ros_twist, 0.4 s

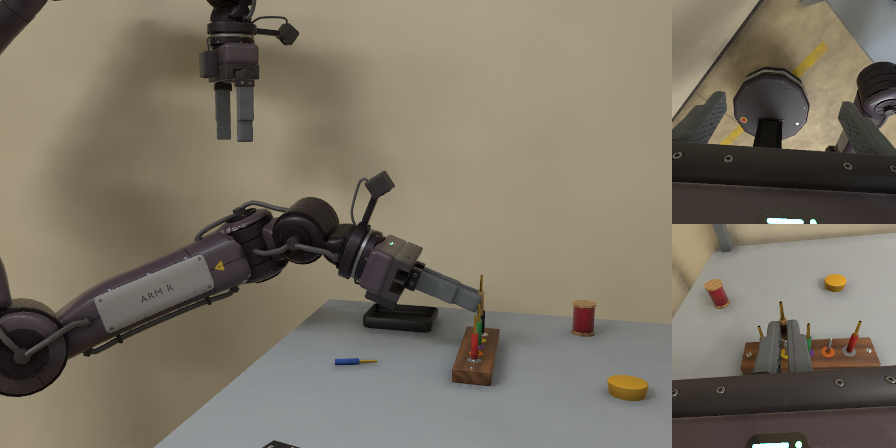R 690 -382 65, 76 -56 -35, -59 -81 0, 6. L 503 -45 250, 0 0 -100, 0 -100 0, 110. Camera 244 -1044 265, 38 91 -14, 92 -39 0

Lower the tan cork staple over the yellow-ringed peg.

right_twist: {linear: {x: 0.000, y: -0.001, z: -0.011}, angular: {x: -0.01, y: -0.02, z: 0.00}}
right_gripper: {position: 0.000}
left_twist: {linear: {x: 0.000, y: 0.000, z: 0.000}, angular: {x: 0.00, y: 0.00, z: 0.00}}
left_gripper: {position: 0.110}
